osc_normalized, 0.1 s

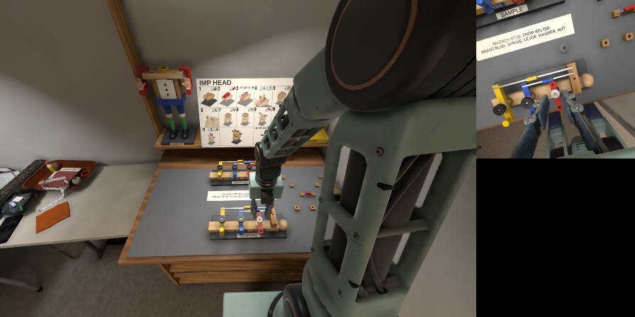R 345 44 1002, -1 0 -100, 1 -100 0, 31. Base. Camera 3 133 1588, 73 -2 -68, -2 -100 0

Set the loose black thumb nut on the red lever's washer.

[0.076, -0.039, 0.016, 0.000, 0.000, 0.000, 0.55, 0.000, 0.000, 0.000]
